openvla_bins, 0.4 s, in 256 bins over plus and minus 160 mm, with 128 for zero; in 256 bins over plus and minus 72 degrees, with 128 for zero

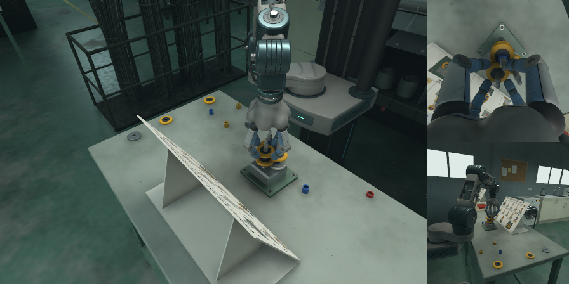R 143 16 776, 6 76 65, 59 49 -64, 48, tips 0 -34 157, 33 0 157, 0 34 158, -34 0 157. Base. Camera 1503, -6 -76 -65

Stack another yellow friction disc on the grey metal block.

127 112 114 128 128 128 88 128 124 128 131 128 128 128 131 128 125 128 128 128 128 128
